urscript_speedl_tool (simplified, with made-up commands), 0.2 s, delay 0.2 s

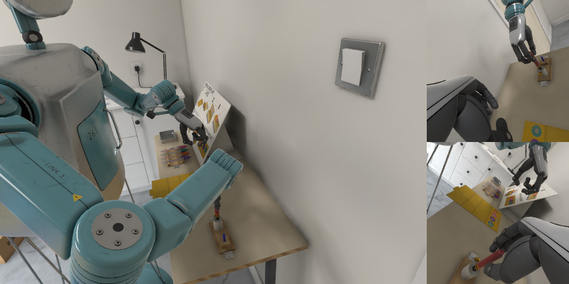R -34 498 561, -1 100 5, -10 -5 99, 20, tips 15 29 125, 24 64 125, 7 65 125. L -98 430 778, 7 100 -4, -88 7 47, 11, tips 17 -28 106, 17 -66 108, 6 -44 74. Base. Camera 1353, -4 47 88, 100 8 0

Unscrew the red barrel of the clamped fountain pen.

right: speedl(in_tool([0.003, 0.004, 0.001, 0.00, -0.14, 1.77]), a=5)
right: rq_move(202)
right: set_thumb([0.000, 0.000, 0.000])
right: set_index([0.000, 0.000, 0.000])
right: set_middle([0.000, 0.000, 0.000])
left: speedl(in_tool([0.000, 0.000, 0.000, 0.00, 0.00, 0.00]), a=5)
left: rq_move(224)
left: set_thumb([0.000, 0.000, 0.000])
left: set_index([0.000, 0.000, 0.000])
left: set_middle([0.000, 0.000, 0.000])
set_base([0.000, 0.000, 0.00])
